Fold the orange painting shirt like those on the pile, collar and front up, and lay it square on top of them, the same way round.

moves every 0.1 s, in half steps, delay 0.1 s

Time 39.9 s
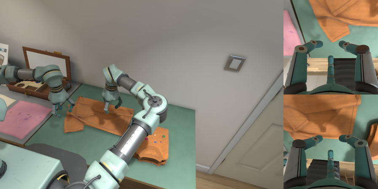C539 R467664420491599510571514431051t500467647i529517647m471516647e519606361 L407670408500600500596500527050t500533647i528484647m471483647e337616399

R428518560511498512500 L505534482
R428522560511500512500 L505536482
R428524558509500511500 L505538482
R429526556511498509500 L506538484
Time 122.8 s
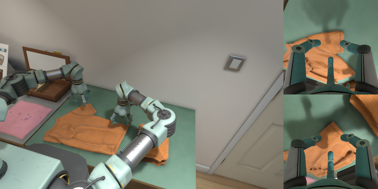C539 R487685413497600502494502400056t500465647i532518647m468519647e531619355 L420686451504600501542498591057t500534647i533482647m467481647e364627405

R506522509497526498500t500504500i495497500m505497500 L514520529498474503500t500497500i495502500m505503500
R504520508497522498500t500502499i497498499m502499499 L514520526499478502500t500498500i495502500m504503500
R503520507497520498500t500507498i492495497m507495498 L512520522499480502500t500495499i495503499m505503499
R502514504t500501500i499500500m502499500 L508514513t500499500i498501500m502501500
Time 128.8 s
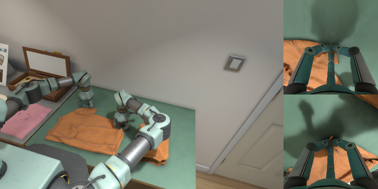C539 R487700413501600501475501403004t500491647i509506646m491505647e529628357 L425701454500600501525499597004t500512644i509497643m491497643e375636404

R499492494511500498500 L496472488509500497500t500490495m513506493
R497490493511500498500 L497468486511500498500
R497488493514500497500 L497466483512500496500t500490495i487506493
R497486493514500497500 L495464482512500496500
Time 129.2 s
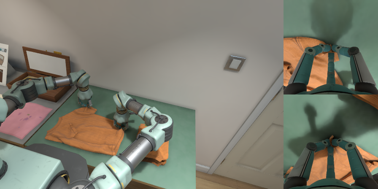C539 R487699413502600507475507403004t500491647i509506646m491505647e531627356 L425697453501600507525493597004t500512644i509497643m491497643e370634404

R499484494515500496500 L495462479513500494500t500489495
R497484493515500496500 L494462477515500496500m514506492
R496484492515500496500 L493460474515500496500i487506492
R497484491515500496500 L493460471515500496500t500489494
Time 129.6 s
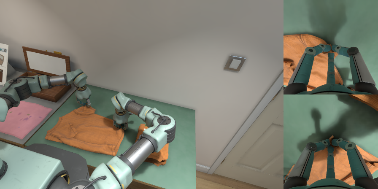C539 R487697412504599516476517404004t500491647i509506646m491505647e533626353 L424691449504599516524484596004t500511645i508496643m491496644e361632404

R498484489515500496500 L491458467515500496500i486507492
R498484489517500497500 L490458464514500497500
R496484488517500497500 L490458462515500496500
R496484488517500497500 L487460458515500496500
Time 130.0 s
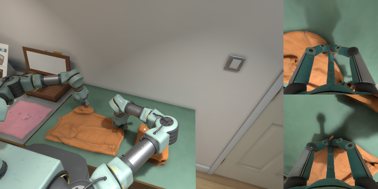C539 R487695411506597523476524406004t500491647i509506646m491505647e535625352 L423685445506597523524477594003t500511645i508497644m491496644e356629404

R496486488515500496500 L486464457515500496500
R496486485515500496500 L487468455515500496500
R496486485515500496500 L486472452517500497500
R497486483518500495500 L486476449517502497500
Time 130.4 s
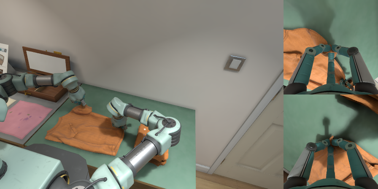C539 R486693410509594533477534409004t500491647i509506646m491505647e537625350 L421679438508594532523467591003t500511645i508497644m491496644e348627403

R495488482518500495500 L485480447517500497500
R495488479518500495500 L485484444517500497500
R495490479517500497500 L485486444515500496500
R495490479515500496500 L485488444515500496500
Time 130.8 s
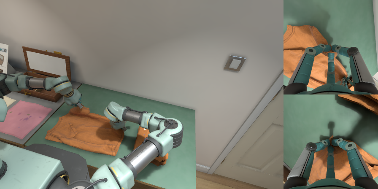C539 R486691407511590542478543412004t500491647i509506646m491505647e539624348 L419677430510591541523458588003t500511645i508497644m491497644e343625402

R495494479514500497500 L485492444512500496500
R493496481511500498500 L485498447511500498500
R495498482508500498500 L485506447509500497500
R496498481508500498500 L486512449508500498500
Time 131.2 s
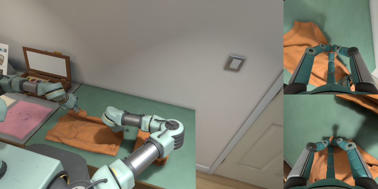C539 R485691405512587547478549415004t500491647i509506646m491505647e540625347 L417676423512588546522452585003t500511645i508497644m491497644e340625401

R496500481508500498500 L486520452507500497500
R495500482 L487524455506500499500
R495502482 L487526458e498504499
R497502483503500499500 L489524459503500499500e502500501
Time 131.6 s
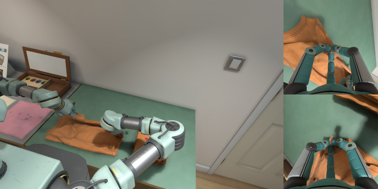C539 R484691402513585551479552417003t500491647i509506646m491505647e540625346 L415680415513586550521448583003t500511645i508497644m491497644e339627401

R497502483 L490524462e502502501
R497502486 L492520466
R496504488 L491522467
R496502488 L491520470
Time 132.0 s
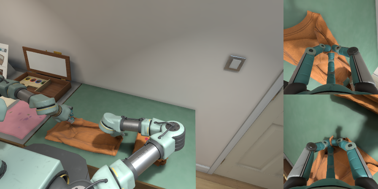C539 R484692400513585551479553418003t500491647i509506646m491505647e540626346 L413684409513585551521448583003t500511645i508497644m491497644e339627401

R497502491 L492518473
R497502491 L492516476e504506501
R497502491 L495516479e506496502
R498502492 L494512484e506492502
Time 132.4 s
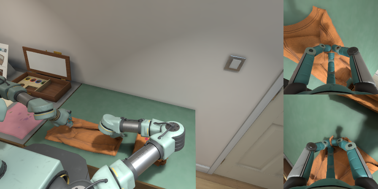C539 R484693399513585551479553418003t500491647i509506646m491505647e540626346 L412687406513585551521448583003t500511645i508497644m491497644e340628401

L496508488e504492501
hold
hold
hold
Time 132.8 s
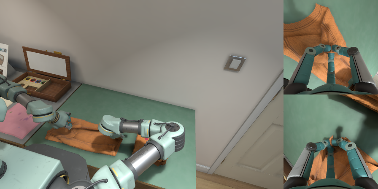C539 R484693398513585551479553418003t500491647i509506646m491505647e540627346 L412688404513585551521448583003t500511645i508497644m491497644e341627401

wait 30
Ri482489488m521489487 Lm515507492
Rt500512493i486492491m516492490 Lt500492496i490504495m511505495
Rt500502497i496497497m505498496 Lt500499499i498500499m503500499
Rt500494499i504502500m497503499 Lt500504501i505496502m496496502
Rt500493499i506503500m495504500 Lt500505502i506495503m495495503
Rt500493500i505502500m495505501 Lt500505502i506495503m495495502
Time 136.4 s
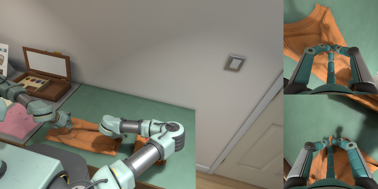C539 R484693398513585551479553418011t500486646i512507646m489506646e540627346 L412688404513585551521448583011t500514646i511494645m488494646e341627401

Rt500495501i504502501m495503501 Lt500505501i506496502m495496501
Rt500491501i508504501m492505501 Lt500508500i508495500m492495500
Rt500493500
Ri505503500 Li504498500
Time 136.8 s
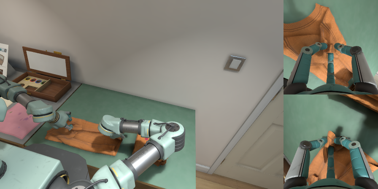C539 R484693398513585551479553418028t500477647i519511647m481511647e540627346 L412688404513585551521448583028t500522647i519489647m481489647e341627401

Rm498501500 Lm498499500
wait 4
R498498496496502499500 L498498496497500501500
R498498496489502502500 L499498494492500502500
R499500494483502503500 L498500492486500503500
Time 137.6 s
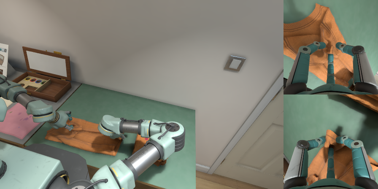C539 R484693398513585550479552417032t500476646i521512647m479512647e540626346 L412688404513586550521448583032t500524647i521488647m479488647e340627401

R499500494479500505500 L498500489481500504500
R497500493477500506500 L496502488477500506500
R497500493474500507500 L496500485474500507500
R497498491471500507500 L497502483473500508500
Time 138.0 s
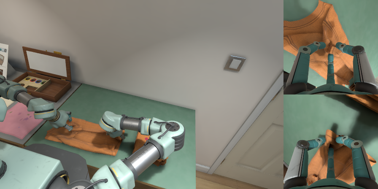C539 R483694397511590542477543413032t500476646i521512647m479512647e540626346 L411689403511590542522456587032t500524647i521488647m479488647e339627401

R497500491468500508500 L495500482471500507500
R498498489467500509500 L495502479468500508500
R498498489467500509500 L495500479468500508500
R497496486466500508500 L494502477466500508500
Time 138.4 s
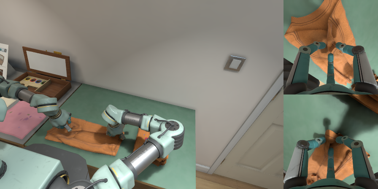C539 R483694395507597524475525406032t500476646i521512647m479512647e539625347 L410690400506597525524474593032t500524647i521488647m479488647e339628401

R497496486464500510500 L493502474466500508500
R496496485464500510500 L493502471463500509500
R495496482464500510500 L492500468466500508500
R495498479462500510500 L491500463468500508500
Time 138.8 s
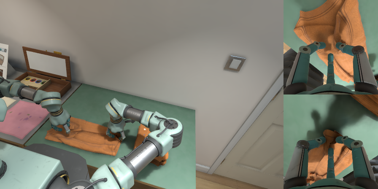C539 R483694393502600505475505403032t500476646i521512647m479512647e537624349 L409691395502600506525493597032t500524647i521488647m479488647e339629401

R494496477460500509500 L490500457474500507500
R493496474459500511500 L488498453477500506500
R491494470459500511500 L487494451482500505500t500501500
R493490471467498509500 L490490457486502503500
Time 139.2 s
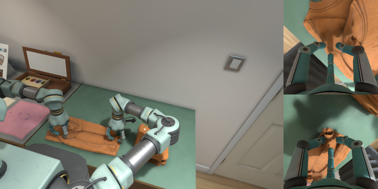C539 R482694389497599486475485404032t500476646i521512647m479512647e535624351 L408691389498600493525507597032t500524647i521488647m479488647e339630401

R493486474478498507500t500498500i502501500m498501500 L492484468492504502500t500502500i502499500m498499500
R494474477492492504500 L496472481497508501500
R496462478502486504500t500497500i503502500m497501500 L499460490501514498500t500503500i503498500m497499500
R498450482509480504500t500497500m497501500 L503448492502522497500m498499500
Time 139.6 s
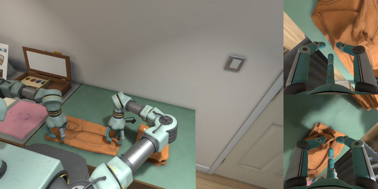C539 R480692385493596471478471407036t500474646i523513647m478513647e534623352 L406688384496599487527513595036t500526647i522487647m478487647e339629401

R501444484511476505500t500497500i502502500m497502500 L505442496503526495500t500503500i502499500m498499500
R502444487512474503500i502501500 L505444496505528496500i502499500m498499500
R502448489512474503500t500497500i503501500m498502500 L506448499505526496500t500503500i503499500m497498500
R504452491511474502500i502501500 L506454499505526496500i502499500
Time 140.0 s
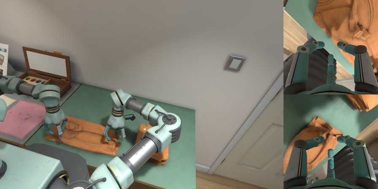C539 R480685383494597476489475404042t500471646i525515647m475515647e536619350 L407681383497599489539511592041t500529647i524486647m475486647e340624401

R506454492511474502500t500497500i502501500m498501500 L506456502505526496500t500502500i502498500m498499500
R507454490511474502500 L508458503505526496500
R508456491511474502500i502501500m498501500 L508460506504526498500t500502500i502499500m498499500
R508458491511474502500 L510462507504526498500
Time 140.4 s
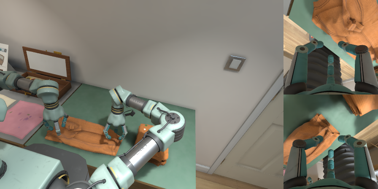C539 R482676382496598482505482402047t500468646i527516647m473516647e538612347 L408673384498600493553507584046t500531647i527484647m473484647e341617401

R510460492511474502500t500498501i502501500m498501500 L511464509504526498500t500502500i502499500m498499500
R510460492512474501500t500498501 L511466512502526497500
R511462491512474501500t500498500i501501500 L510468514504526498500t500502500i502499500m499499500
R511462491512474501500i501501500 L512470515504526498500
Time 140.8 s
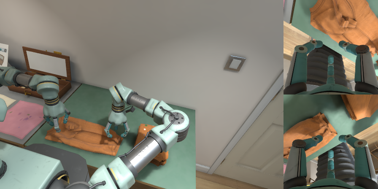C539 R483670381497599487520488403051t500466647i529517647m471517647e540608343 L410668386498600495565505576051t500533647i529483647m471483647e342612400

R513466492510474499500m499501500 L510472514504526498500m499499500
R512468493510476499500 L510474514504524498500
R512470493510476499500t500499500i501501500 L512474515504524498500t500501500m499499500
R510472492508478498500 L512476515504522498500m499500500
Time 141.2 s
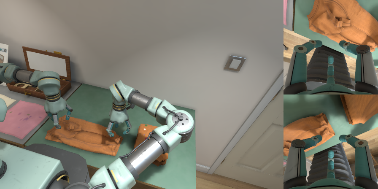C539 R485665380498600493533494406053t500465647i530517647m470518647e542605340 L412664388499600497575503566053t500535647i530483647m470482647e343608400

R512472493508478498500t500499500m499500500 L510480514504522498500i501499500m499500500
R511474495508480498500 L508482513504520498500
R509478494507482500500 L507484512503518499500
R508480496506484499500 L508486510503516499500
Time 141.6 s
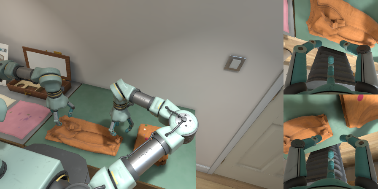C539 R487661379500600497544498410055t500464647i531518647m469518647e543602337 L414661391500600499582501557055t500536647i531482647m469482647e345605400

R508484496506486499500 L506488509503512499500
R505488496 L506490506501508498500
hold
L500496500
